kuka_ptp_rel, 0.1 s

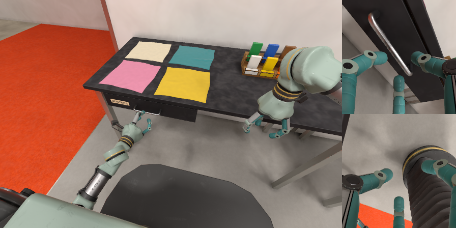R joints 77 40 -66 109 136 -137 -62, 472 -203 880, 0 0 -100, -100 1 0, 56, tips 0 -19 147, 39 22 146, -38 22 147. L joints -9 20 -6 113 -4 -25 -145, 522 268 734, 99 -6 -15, 15 -1 99, 40, tips 0 28 147, 24 -14 147, -24 -14 147. Torso joints 267. Base. Head 14 49. Camera 100 19 1299, 64 16 -75, 25 -97 0

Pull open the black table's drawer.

R: GRIP(56.4)
L: GRIP(41.0)
